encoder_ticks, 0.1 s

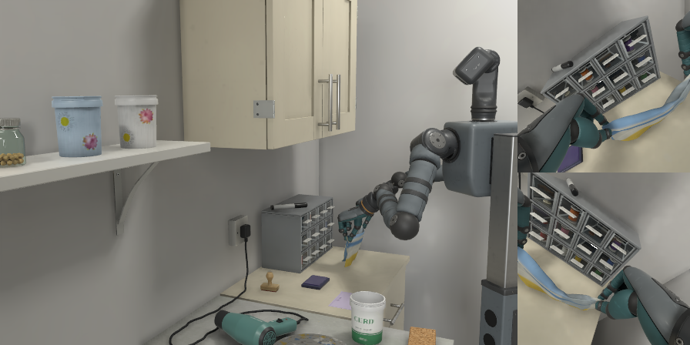R joints 65 1 -90 69 50 -37 32, 471 182 116, 1 18 -98, 66 74 14, 0, tips 15 38 126, 16 53 126, 6 45 63, -10 43 56, -22 42 51. L joints -28 31 5 137 -7 -78 65, 330 317 115, 18 2 -98, -71 -69 -14, 0, tips 15 -39 125, 17 -53 126, 6 -45 62, -10 -43 56, -22 -42 51. Torso joints 816. Camera -1285 1165 621, 94 -30 -15, -31 -95 -1
2784,2061,1027,2829,2615,1626,2413,0,15,38,126,16,53,126,6,45,63,-10,43,56,-22,42,51,1726,2401,2101,3603,1968,1159,2782,0,15,-39,125,17,-53,126,6,-45,62,-10,-43,56,-22,-42,51,816

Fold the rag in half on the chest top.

2783,2062,1027,2831,2614,1626,2414,0,16,51,122,18,42,122,6,45,62,-11,44,56,-22,42,51,1726,2401,2102,3602,1968,1160,2783,0,16,-51,121,19,-42,122,6,-45,63,-10,-43,56,-21,-42,51,816
